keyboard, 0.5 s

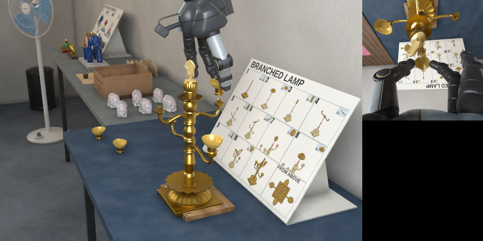R 84 230 913, 30 95 8, -26 -1 97, 35, tips 0 -31 176, 30 99 175, 0 27 178, -30 95 176. Base. Camera 522, 0 34 94, 100 -1 0

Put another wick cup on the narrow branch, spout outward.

> f16 s1 x15
